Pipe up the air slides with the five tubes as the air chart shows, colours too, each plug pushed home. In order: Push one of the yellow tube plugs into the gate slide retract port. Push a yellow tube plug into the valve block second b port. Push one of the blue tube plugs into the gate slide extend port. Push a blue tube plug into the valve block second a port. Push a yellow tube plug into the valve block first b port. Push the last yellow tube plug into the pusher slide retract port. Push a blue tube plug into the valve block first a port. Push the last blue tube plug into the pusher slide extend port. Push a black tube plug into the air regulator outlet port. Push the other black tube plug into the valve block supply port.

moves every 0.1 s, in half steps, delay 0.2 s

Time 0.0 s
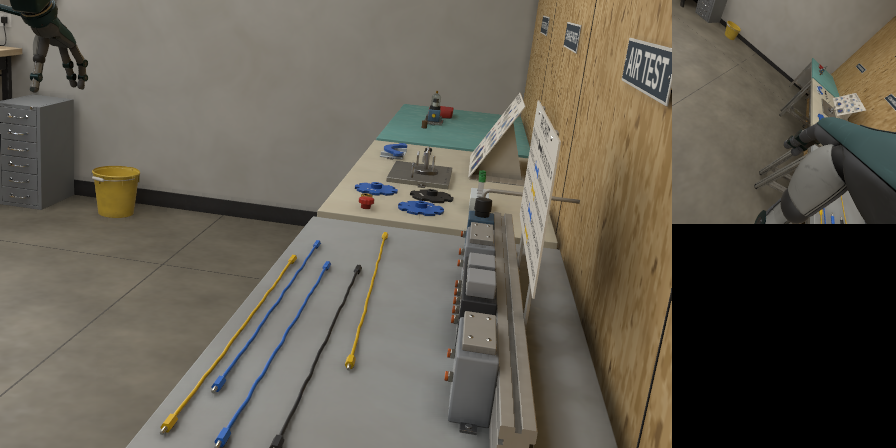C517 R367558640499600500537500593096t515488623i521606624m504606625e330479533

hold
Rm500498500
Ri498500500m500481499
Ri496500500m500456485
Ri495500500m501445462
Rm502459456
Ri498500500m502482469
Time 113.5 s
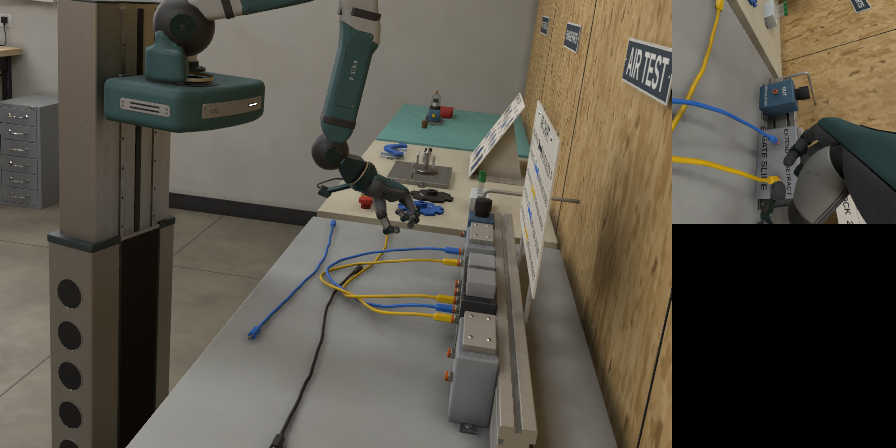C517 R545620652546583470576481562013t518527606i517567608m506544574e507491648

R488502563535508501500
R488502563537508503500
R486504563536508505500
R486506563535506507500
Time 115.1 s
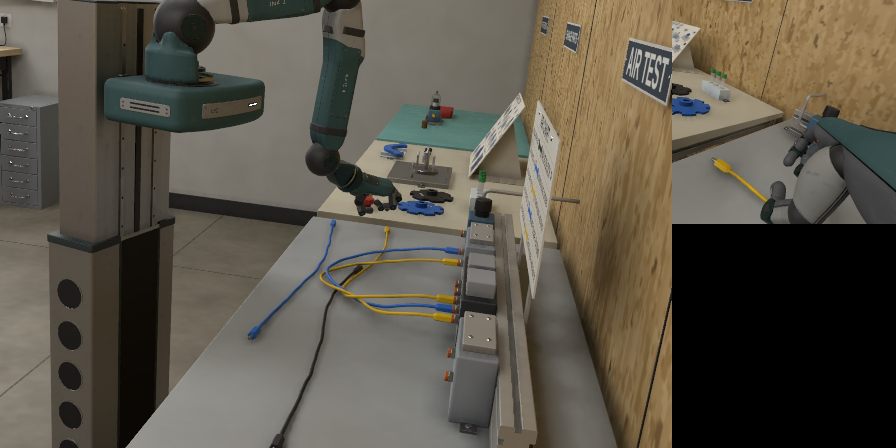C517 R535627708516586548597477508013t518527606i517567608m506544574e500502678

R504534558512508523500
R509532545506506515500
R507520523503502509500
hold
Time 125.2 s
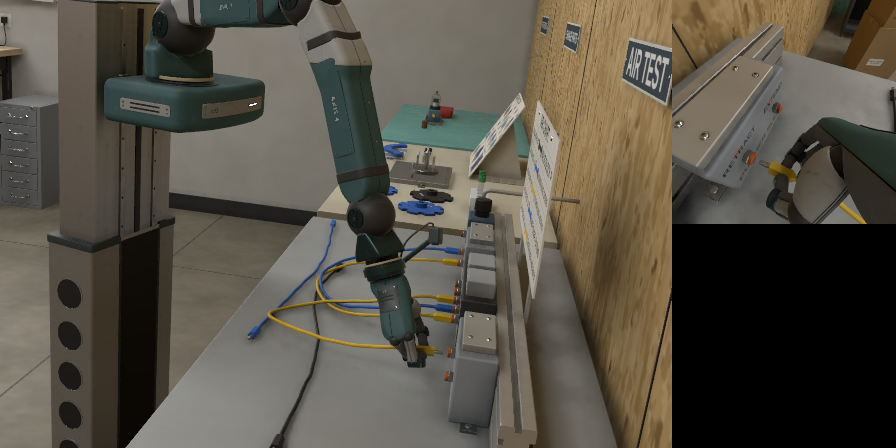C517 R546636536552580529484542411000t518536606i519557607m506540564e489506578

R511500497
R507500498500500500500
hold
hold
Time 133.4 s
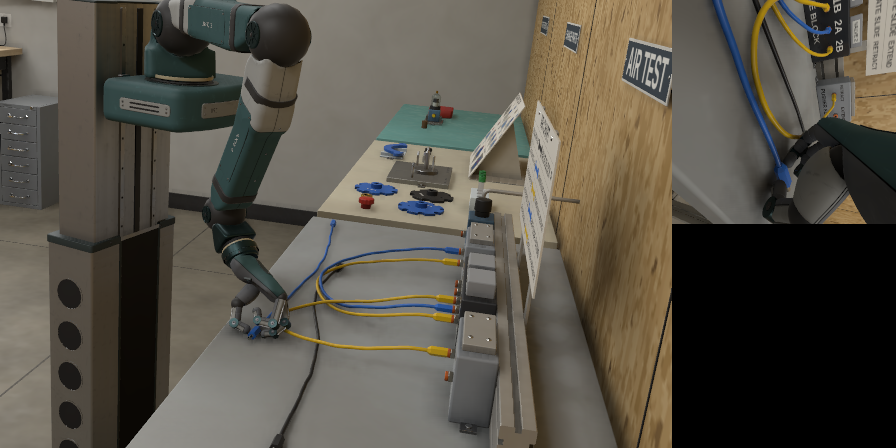C517 R477646562483581444596501472010t517529606i518564607m506543574e479521566

hold
hold
Rt500503500i500495500
hold
Rt500501499i500497499m500500499
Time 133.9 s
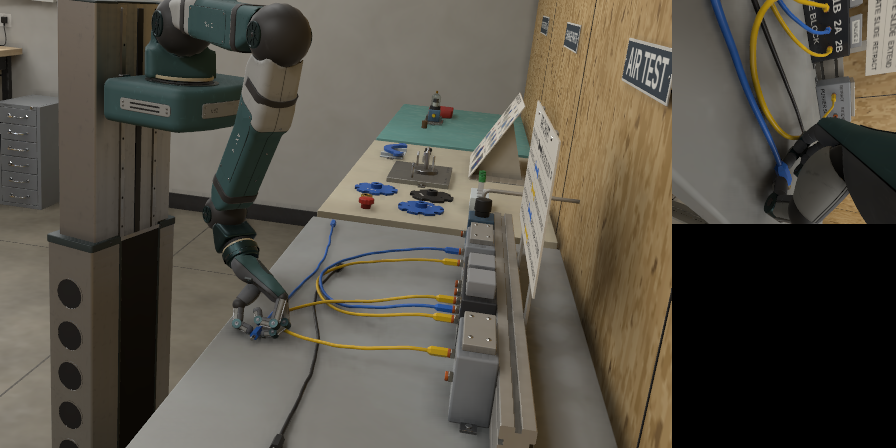C517 R477646562483581444596500472004t518533606i518562607m506543574e479521566

Rt502510494i502489494m500500497
Rt503518489i504481489
Rt503521488i504480488m500500497
Ri504480488m500500497
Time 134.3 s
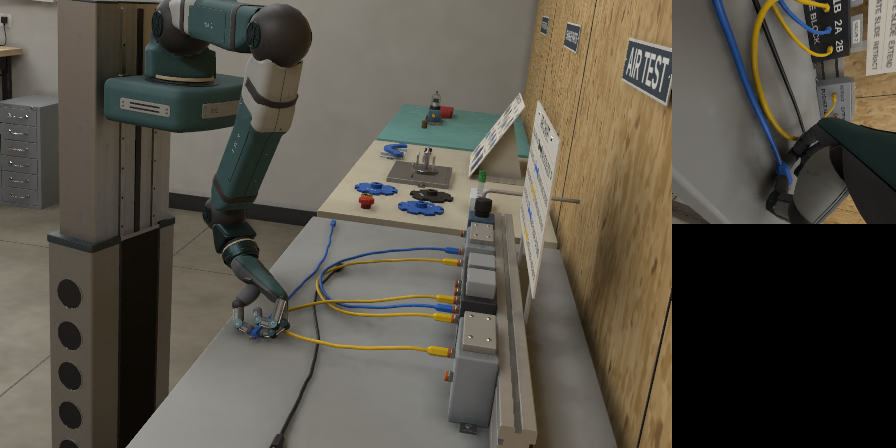C517 R477647562483581444596501472002t518535605i518560606m506543573e479521566

Ri504480488m500500497
Rm500500497
Rt502520487m500500497
hold
Ri504479487m499497496
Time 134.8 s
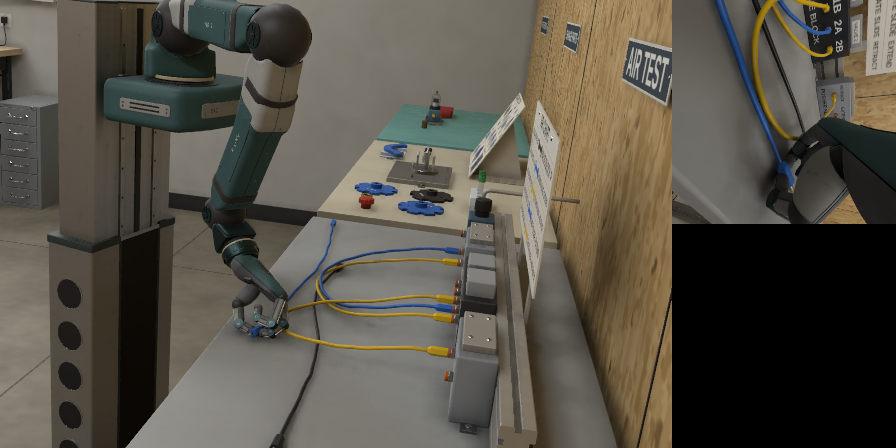C517 R477646562483581444596501472000t518536605i519559607m506544568e479521566

hold
hold
hold
hold
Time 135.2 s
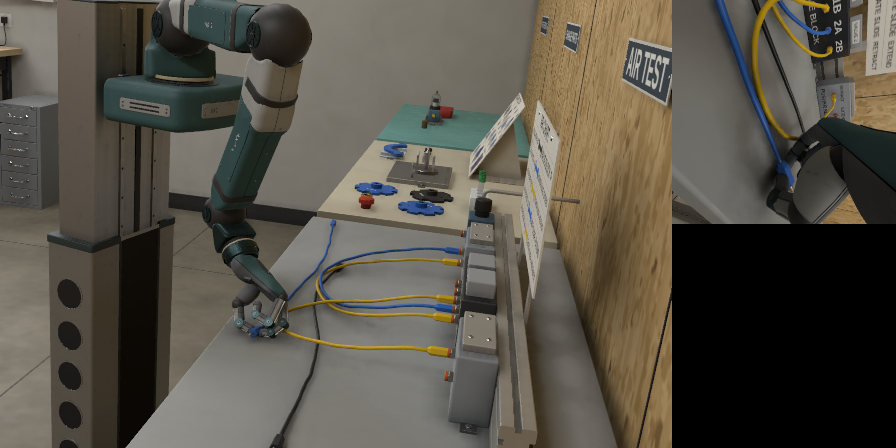C517 R477646562483581444596501472000t518536605i519559607m505541564e479521566

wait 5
R498498499
R500486500499498502500
R506466502499494504500
R512448508500490506500
R525438519501480511500
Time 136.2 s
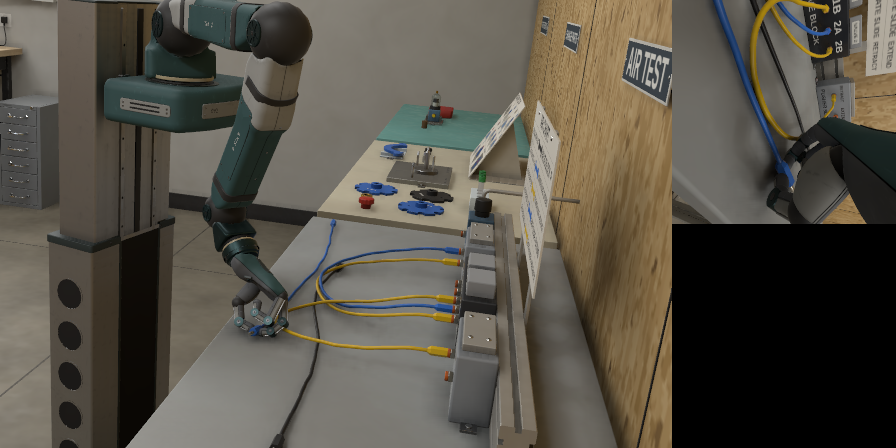C517 R477645562483581444596501472000t518536605i519558608m505541564e479520566

R538438525499472516500
R545446529499468516500
R545460529499468516500
R545470529498466518500
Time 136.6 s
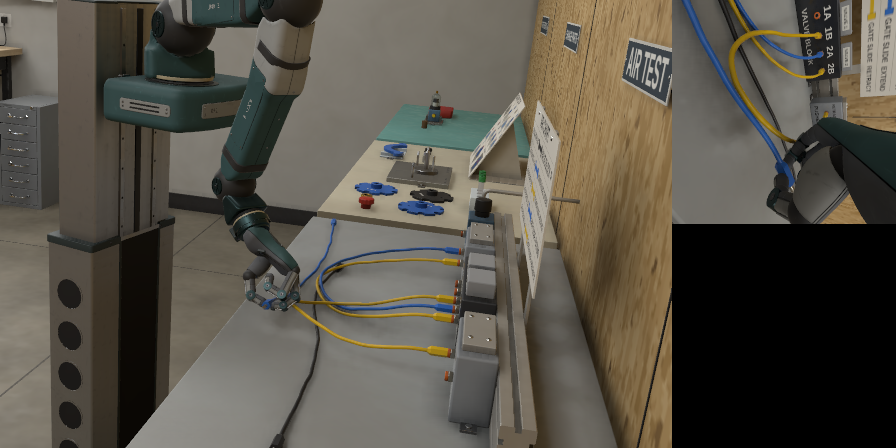C517 R482633565485580441599509486000t518536605i519558608m505541564e483504572

R545476529498466518500
R546480532497468516500
R548484533497468516500
R548488533497466516500
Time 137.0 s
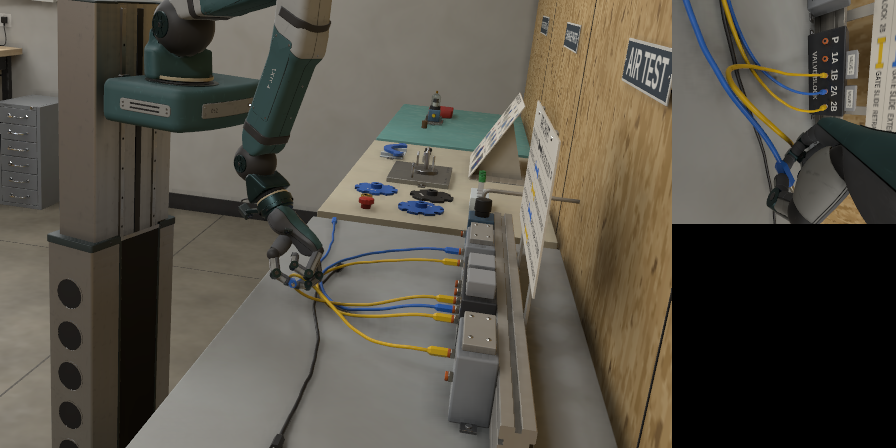C517 R492625571489577437597522511000t518536605i519558608m505541564e488491583

R548490533497466516500
R548492533497466516500
R546494534497466516500
R548496534495466515500
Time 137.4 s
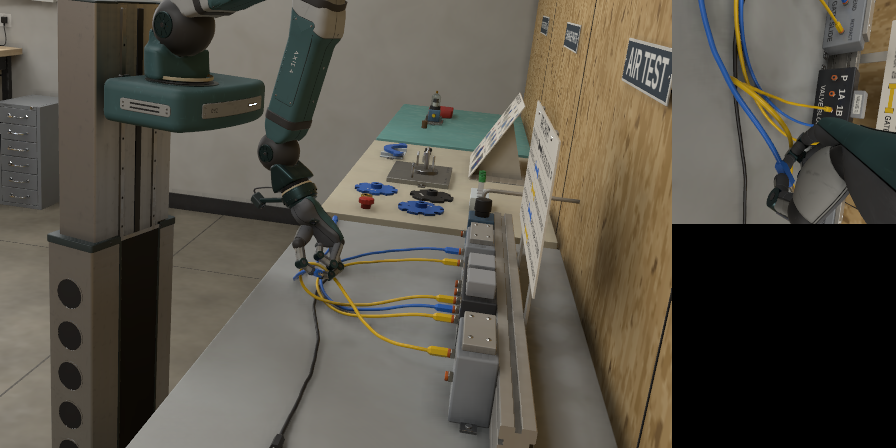C517 R502622578497574433588534533000t518536605i519558608m505541564e492484593

R550498535495466515500
R550500533495468515500
R548500534495468515500
R550502535495466515500
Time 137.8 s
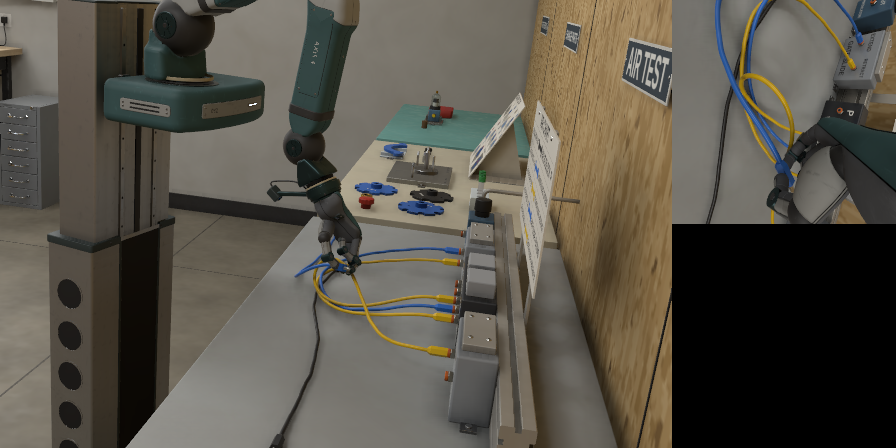C517 R513621584506572430572545552000t518536605i519558608m505541564e495481602

R552502536495466515500
R552504536495466515500
R552506536495468515500
R553508536496468513500
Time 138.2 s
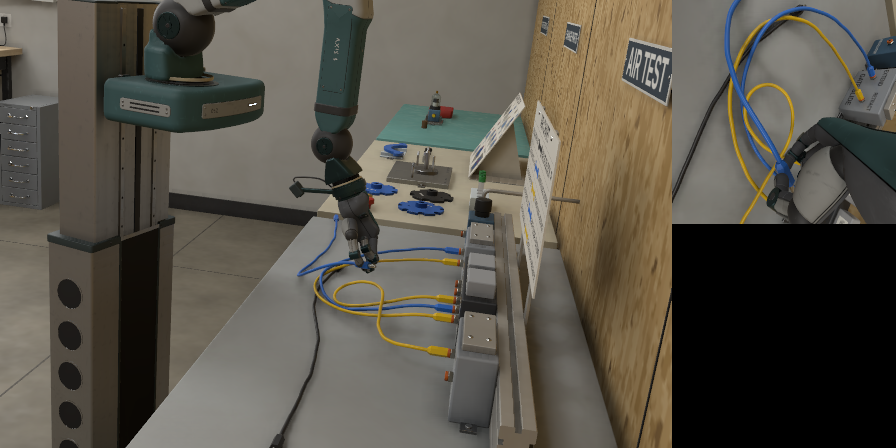C517 R524622591515570430551555566000t518536605i519558608m505541564e497480610

R555512537496466513500
R562524535495466515500
R565534532496468513500
R556540520497478510500
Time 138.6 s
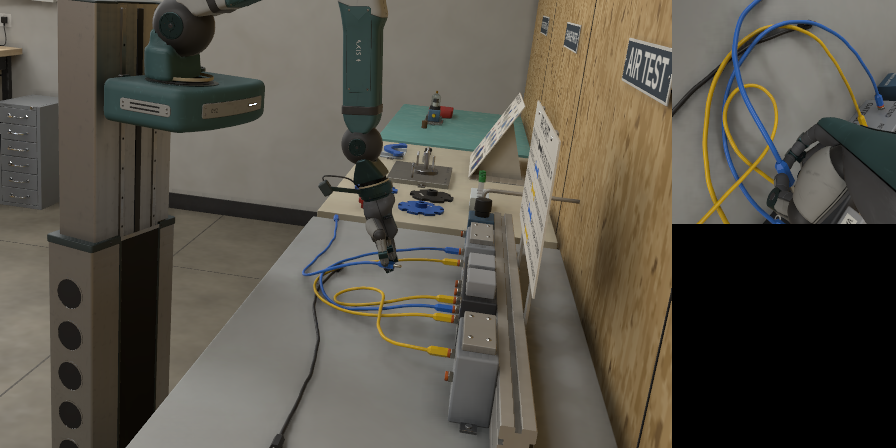C517 R536624598525570433527562574000t518536605i519558608m505541564e501482617

R543540510499488504500
R523526506
hold
hold
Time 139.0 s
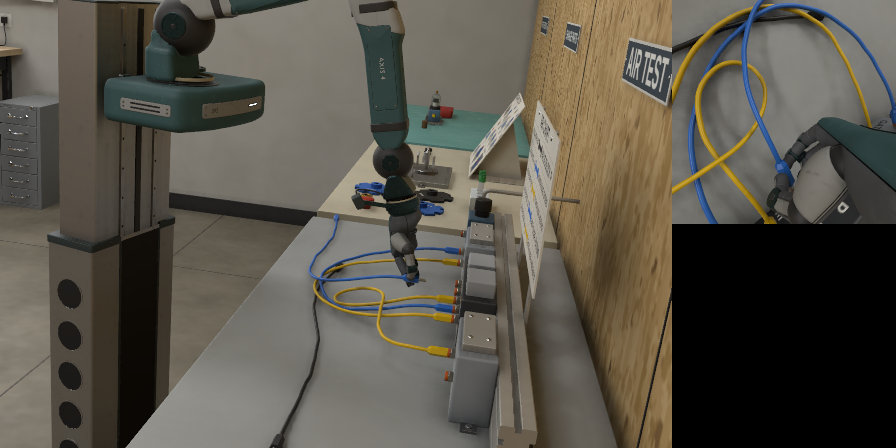C517 R548632602531570436509565575000t518536605i519558608m505541564e506491620

hold
R516506497500496500500
R532510492498494499500
R541508490
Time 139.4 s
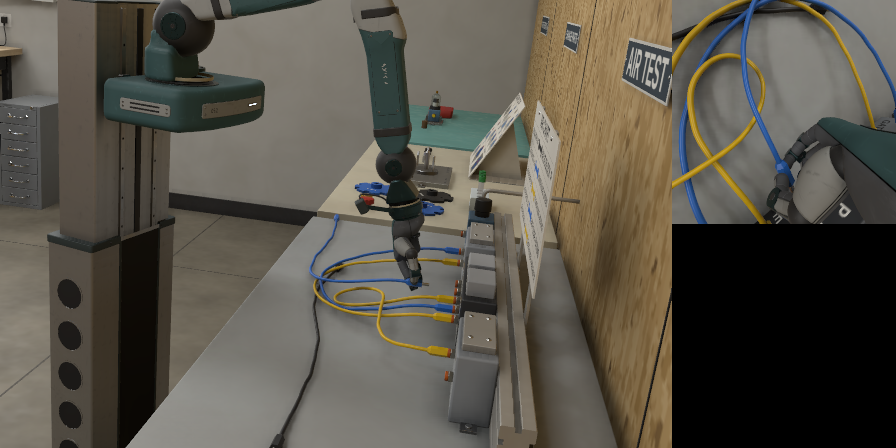C517 R549633603531570436509565575000t518536605i519558608m505541564e507492620

R540504492500498500500
R529502495
R520500498
R513498498
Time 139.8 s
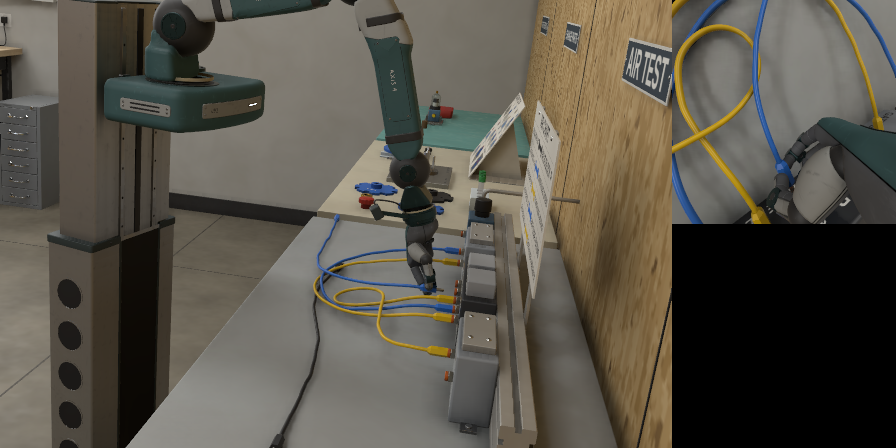C517 R557635601533569436507566575000t518536605i519558608m505541564e508496620

R511500499
R511500497
R511500499
hold
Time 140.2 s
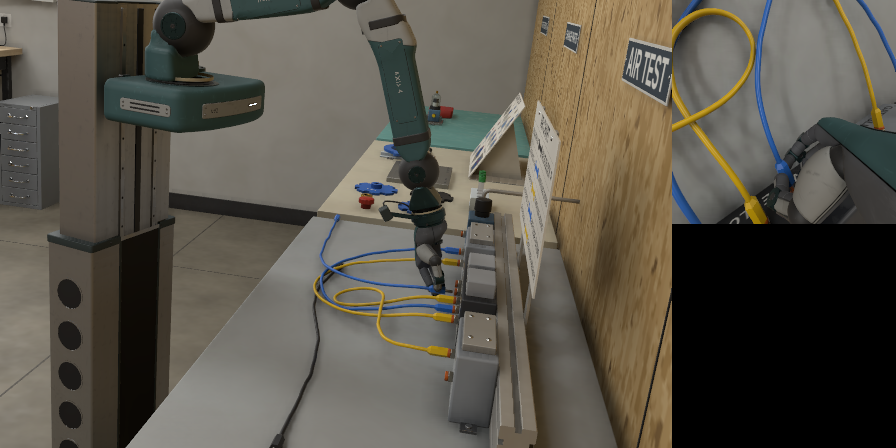C517 R560635601533569436507566575000t518536605i519558608m505541564e509498620

R503500499
hold
hold
R507498498
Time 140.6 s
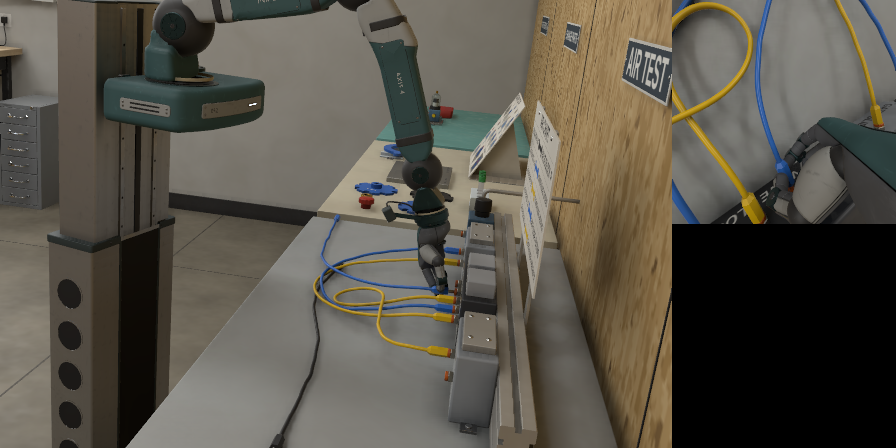C517 R561635600533569436507566575000t519536605i519558608m505541564e509498620

R514496496
R519496494
R521496492
R523496493
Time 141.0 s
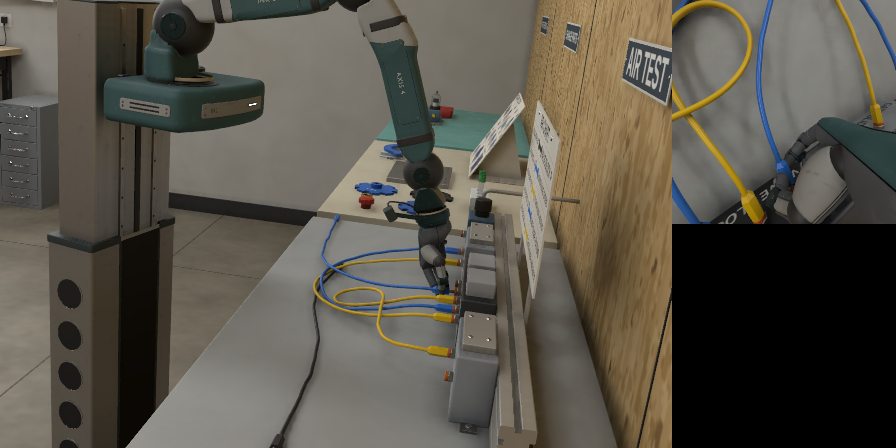C517 R562634600533569436507566575000t519537605i519558608m505541564e509499620

R528496492
hold
hold
R507498498
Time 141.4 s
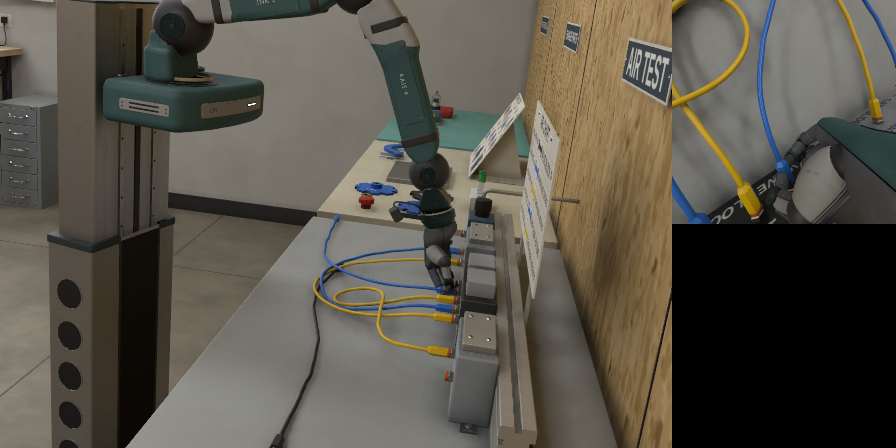C517 R565634600533570436506566575000t519537604i519559608m505541564e509500620

R497498501
R494498500
R494500500
hold
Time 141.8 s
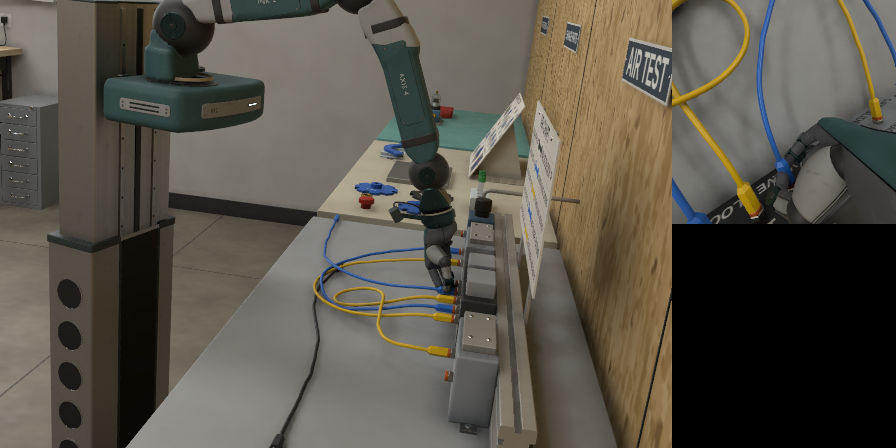C517 R564634600534569436507566575000t519537605i519559608m505541564e509499620

hold
Rt501510494i502488494
R498500499t501500500i500499500
R500500500t500498500i500502500
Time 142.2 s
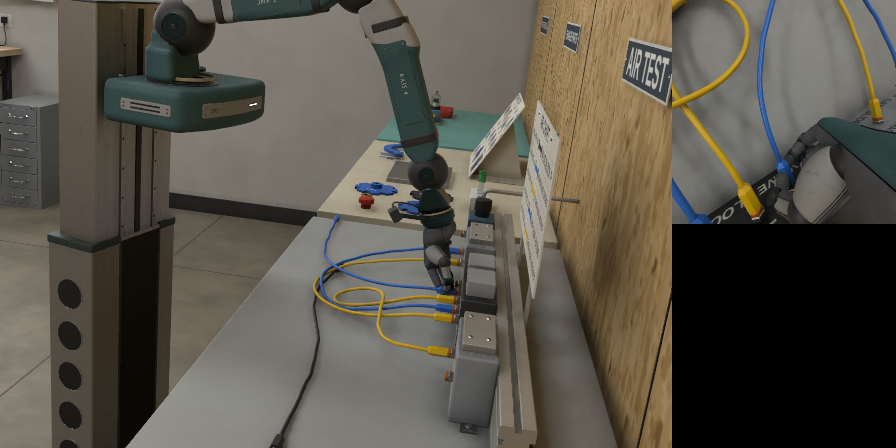C517 R564634600533569436507566575000t518537605i519559608m505541564e509499620

Rt500496501i499504500
Rt499492500i499508499m500500503
Rt499490501i499508499m501501505
Rt499494501i499504499m501500506
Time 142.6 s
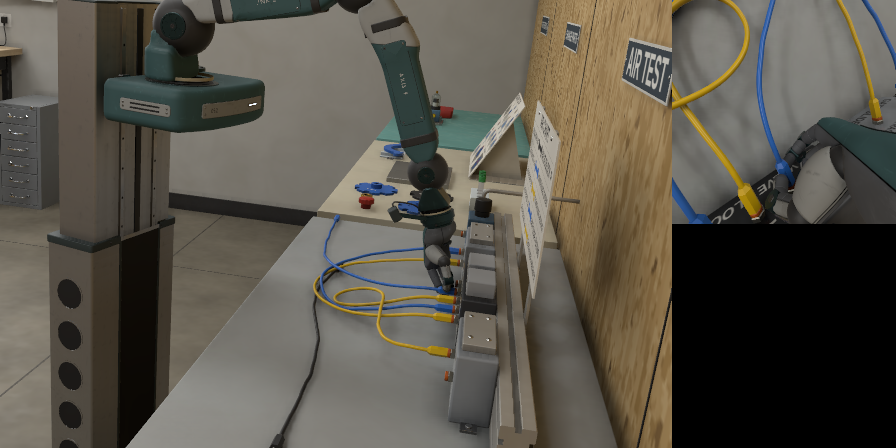C517 R564634600533569436507566575003t518534605i518562608m505541564e509499620

Rt500498501m501501505
R500498500t500501500m500502505
R494488506t500501500m500503504
R484476516501500496500m500502503
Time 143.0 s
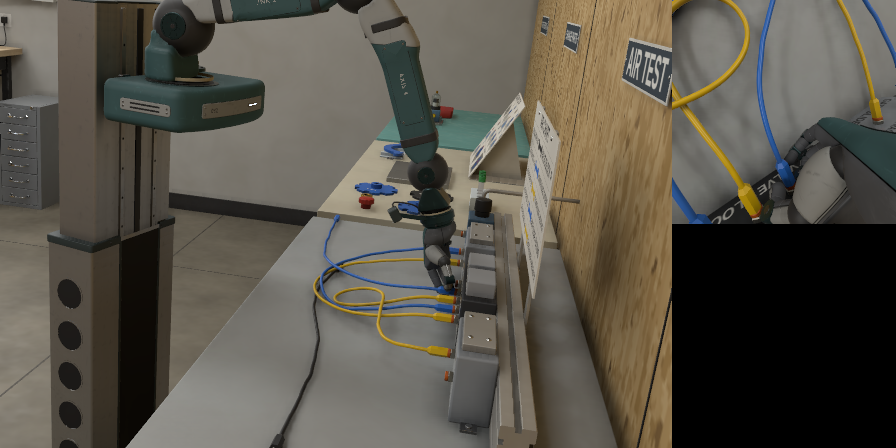C517 R564634600533569436507566575013t517526606i517568607m506541570e509499620

R475466532501504490500
R468462546505510485500
R464466560509514480500
R464472566511518474500
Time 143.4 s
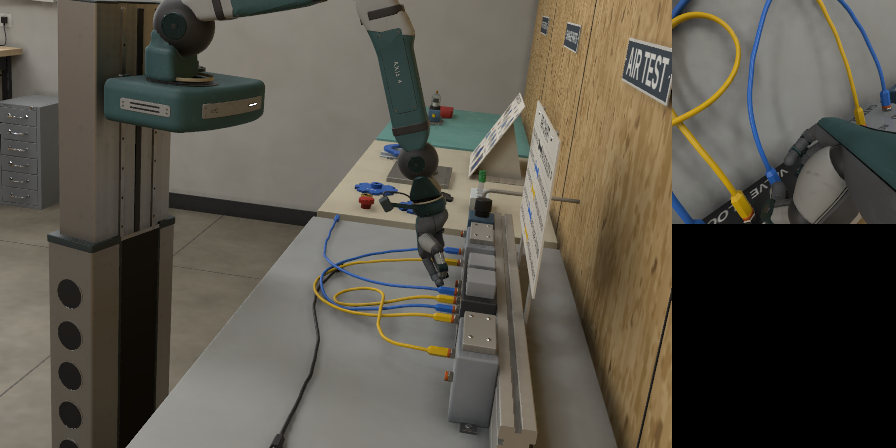C517 R560629605535568436512565575014t517527606i517568607m506544574e508493622

R465480569515520473500
R468486567517520474500
R468488565521518475500
R470490568523518476500
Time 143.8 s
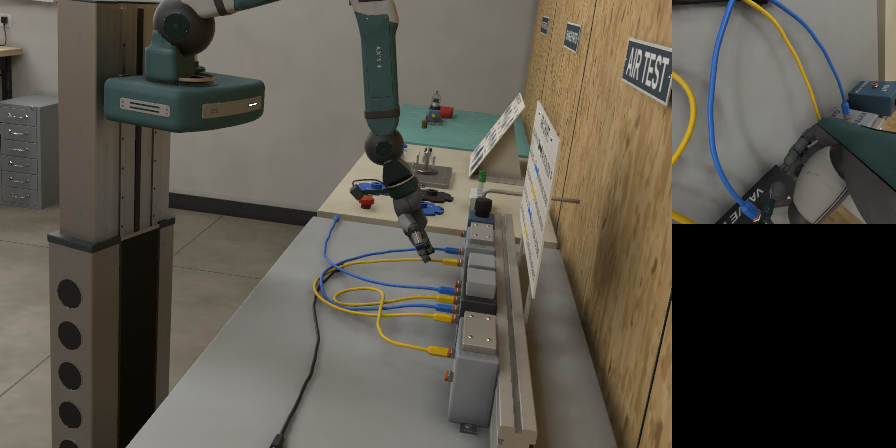C517 R553623619539567437534553578014t517527606i517568607m506544574e505485629

R470492568524516478500
R470494568528516480500
R471496569529516482500
R471496569530514485500
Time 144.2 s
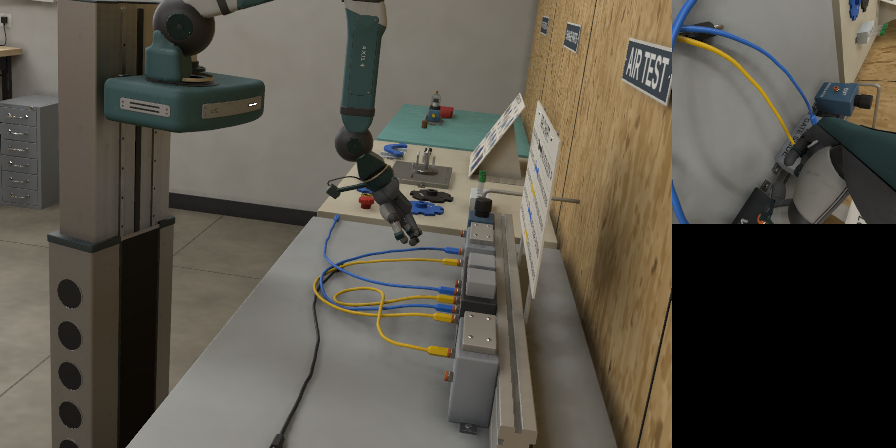C517 R546621633543570444552532579014t517527606i517568607m506544574e505484637

R471496569532512487500
R471496569533512490500
R473498571534510492500
R477498572536510493500
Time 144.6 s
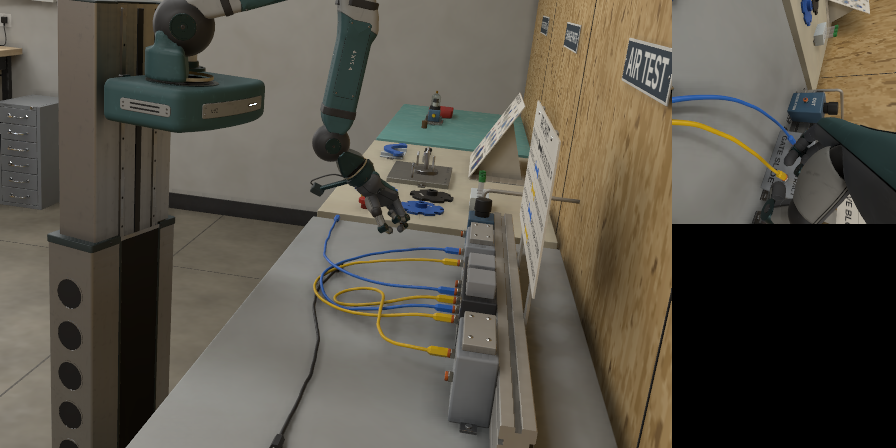C517 R540620648546577456562507578014t517527606i517568607m506544574e505486646

R479498571537510495500
R481498572536508499500
R484500577535506501500
R484502577537506503500
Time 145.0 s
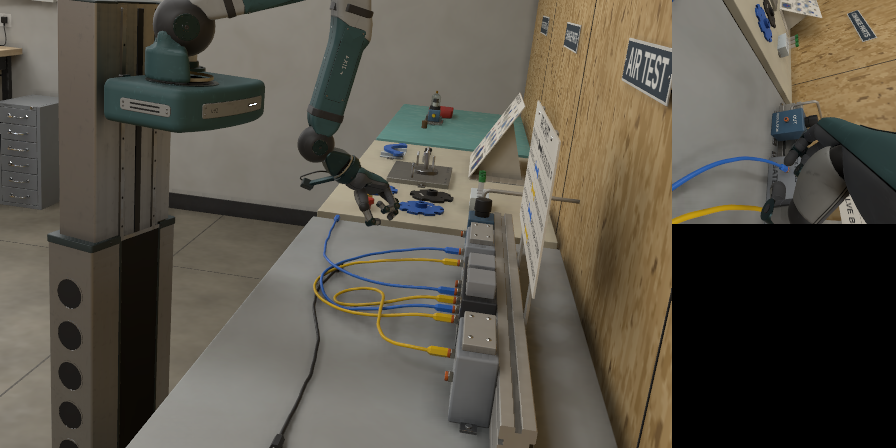C517 R536620664546585474568484571014t517527606i517568607m506544574e505490656

R484502577536506505500
R483502579535506507500
R479502577536504512500
R477502579536504514500
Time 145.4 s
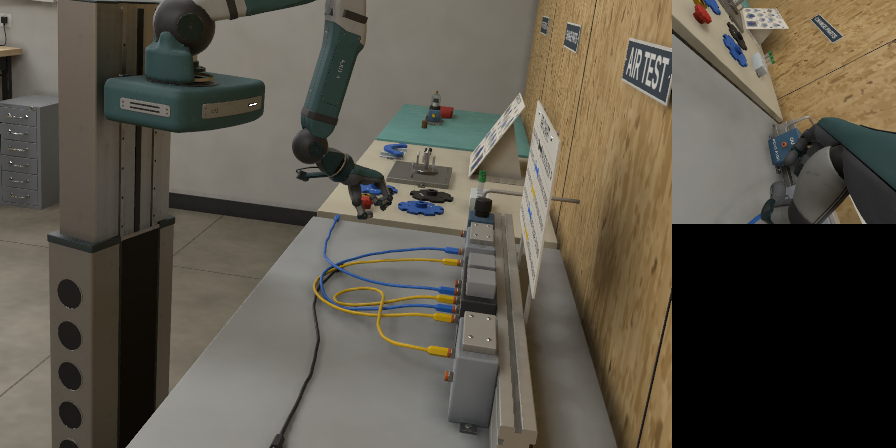C517 R532620681543590496572469561014t517527606i517568607m506544574e503493666

R475504578533504515500
R472506575532504517500
R468508572532504519500
R465510570531506521500
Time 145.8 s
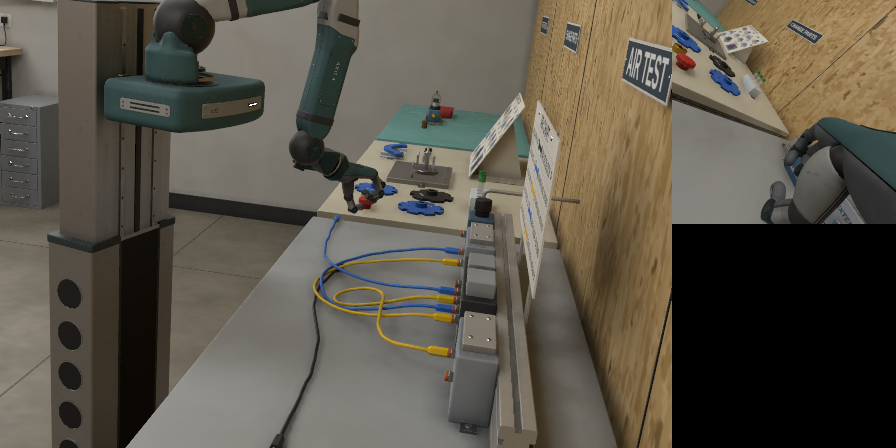C517 R527621698533593518578462550014t517527606i517568607m506544574e499495675

R463512568530506524500
R460512565527506526500
R459514562524506529500
R457516560522506530500
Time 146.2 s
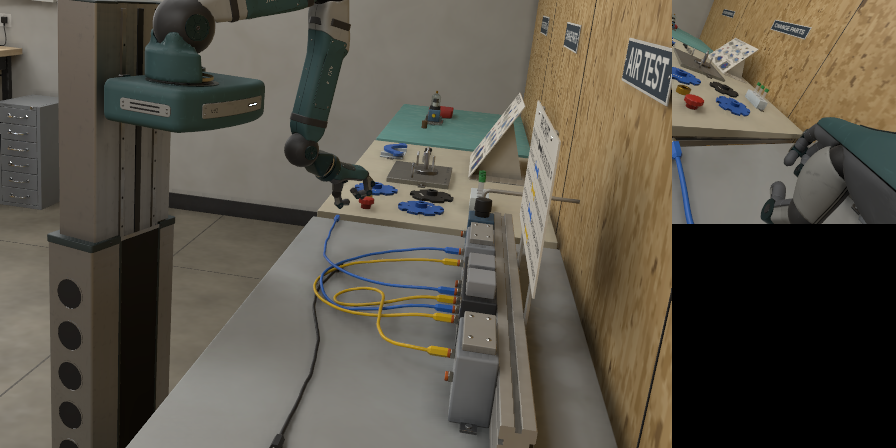C517 R519624713519591538586466537014t517527606i517568607m506544574e494498684

R456520557520506530500
R459524556517508531500
R464528560514510534500
R470532562510510533500
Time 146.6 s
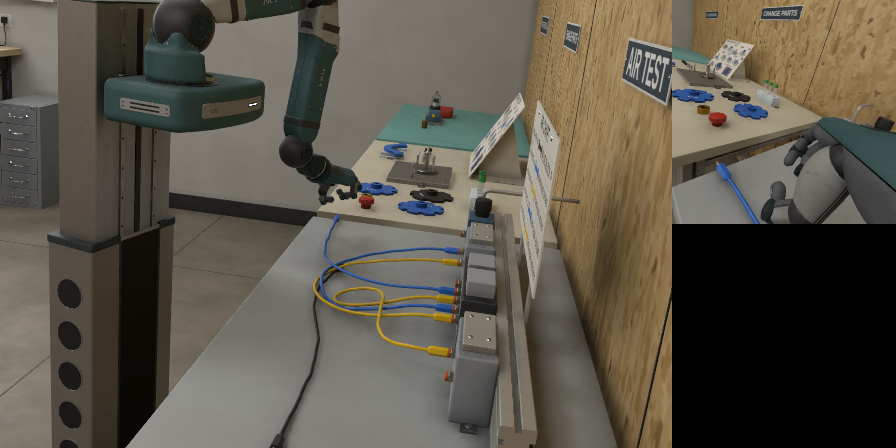C517 R510628727502586551594481528014t517527606i517568607m506544574e488501692

R482534555507508525500
R494532544503504516500
R501520523502502507500
hold
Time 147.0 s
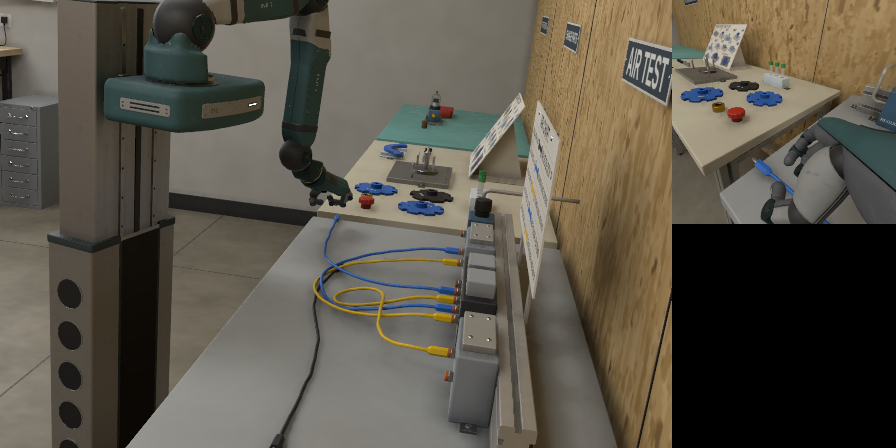C517 R504635739488581558598500521014t517527606i517568607m506544574e483505699

R500500500
hold
R503502503
R515510519
